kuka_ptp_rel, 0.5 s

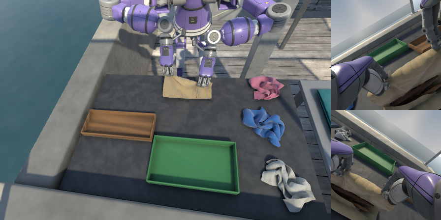R joints 137 48 -108 127 57 -74 92, 500 -118 987, 4 5 -100, 100 -8 4, 0, tips 16 49 120, 21 55 125, 4 54 124, -12 52 122. L joints 117 37 -97 118 43 -71 89, 530 31 936, 9 -13 -99, -99 7 -10, 0, tips 16 -45 121, 22 -58 125, 4 -55 123, -13 -53 122. Torso joints 399. Base. Camera 1129 -38 1647, -52 -12 -85, -7 99 -11

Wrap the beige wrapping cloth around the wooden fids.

R: PTP_REL {A1 0.74, A2 0.22, A3 1.43, A4 1.31, A5 3.15, A6 -2.09, A7 -0.12}
L: PTP_REL {A1 -0.18, A2 0.26, A3 -0.16, A4 1.62, A5 -1.05, A6 -0.59, A7 0.77}
